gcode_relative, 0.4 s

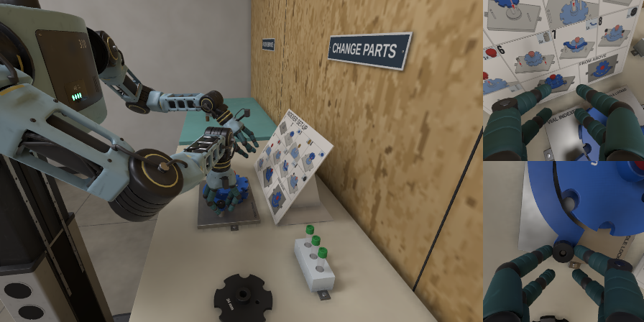R 402 57 917, 0 0 -100, 97 24 0, 25, tips 19 -21 131, 19 20 131, -19 20 131, -19 -20 131. L 523 252 1016, 59 -25 -77, -38 -92 0, 31, tips 19 24 131, 19 -23 131, -19 -24 131, -19 23 131. Base. Camera 384 -578 1378, 11 89 -44, 99 -13 -1

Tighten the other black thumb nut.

T1 G91 G1 X0.0 Y0.0 Z0.0 A0.0 B0.0 C0.0 S26.4
T1 M100 (thumb) 0.0 -1.6 0.1
T1 M100 (index) 0.0 1.9 0.2
T1 M100 (middle) 0.0 -4.9 0.0
T1 M100 (ring) 0.0 6.5 0.0
T2 G91 G1 X0.0 Y0.0 Z0.0 A0.0 B0.0 C0.0 S30.8
